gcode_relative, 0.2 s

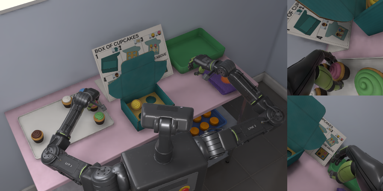R 504 -385 207, 40 13 -91, 87 27 42, 22, tips 15 28 125, 24 65 125, 6 65 126, -10 40 66, -21 39 59. L 627 128 42, 26 11 -96, -73 67 -12, 54, tips 14 -11 125, 24 -81 125, 6 -79 126, -9 -40 65, -21 -39 58. Base. Camera -599 313 1422, 63 -24 -74, -37 -93 -1

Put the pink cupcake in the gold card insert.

T1 G91 G1 X0.0 Y0.0 Z0.0 A0.0 B0.0 C0.0 S22.3
T2 G91 G1 X0.0 Y0.0 Z0.0 A0.0 B0.0 C0.0 S38.1
T2 M100 (thumb) 0.8 -2.1 -0.9
T2 M100 (index) 0.1 2.8 0.3
T2 M100 (middle) 0.0 1.6 -0.8
T2 M100 (ring) -0.5 -0.5 -0.9
